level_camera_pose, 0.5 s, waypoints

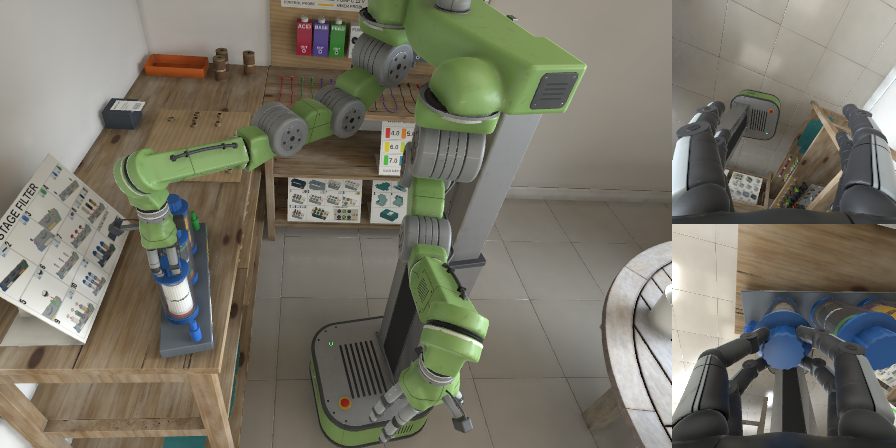R -320 747 641, 0 100 0, -28 -1 96, 26, tips 18 -22 146, 18 20 146, -18 21 146, -18 -22 146. L 199 743 327, 0 100 0, -92 0 -40, 126, tips 18 74 147, 18 -74 147, -18 -74 147, -18 74 147. Base. Camera 965, 5 68 73, 100 -8 0
R420687410500600500472499596026t500500500i500500500m500500500r500500500 L550686332500600500408500460126t500500500i500500500m500500500r500500500 B500500500

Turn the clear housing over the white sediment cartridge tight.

R420687410500600500476500597033t500496500i500504500m500503500r500496500
